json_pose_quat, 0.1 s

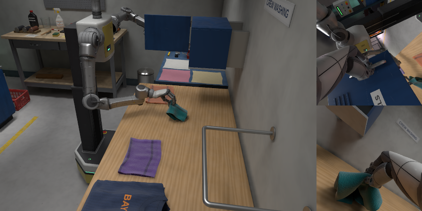R 624 -233 916, 70 0 -71, 71 0 70, 4, tips 16 36 134, 26 55 136, 10 58 139, -11 52 132. L 381 294 1206, 40 -88 -25, 91 42 0, 0, tips 18 -46 133, 25 -53 135, 6 -49 133, -12 -51 131. Base. Camera 724 -1695 1749, -12 85 -51, 99 14 1
{"right": {"position": [0.624, -0.233, 0.916], "rotation": [0.269, 0.656, 0.652, 0.268], "gripper": 0.004, "thumb": [0.016, 0.036, 0.134], "index": [0.026, 0.055, 0.136], "middle": [0.010, 0.058, 0.139], "ring": [-0.011, 0.052, 0.132]}, "left": {"position": [0.381, 0.294, 1.206], "rotation": [0.514, 0.428, 0.666, -0.329], "gripper": 0.000, "thumb": [0.018, -0.046, 0.133], "index": [0.025, -0.053, 0.135], "middle": [0.006, -0.049, 0.133], "ring": [-0.012, -0.051, 0.131]}, "base": [0.000, 0.000, 0.000]}

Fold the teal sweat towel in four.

{"right": {"position": [0.606, -0.232, 0.906], "rotation": [0.270, 0.655, 0.651, 0.270], "gripper": 0.000, "thumb": [0.021, 0.072, 0.118], "index": [0.019, 0.033, 0.125], "middle": [0.006, 0.041, 0.130]}, "left": {"position": [0.379, 0.295, 1.206], "rotation": [0.515, 0.427, 0.667, -0.328], "thumb": [0.033, -0.078, 0.115], "index": [0.019, -0.030, 0.123], "middle": [0.006, -0.045, 0.130]}}
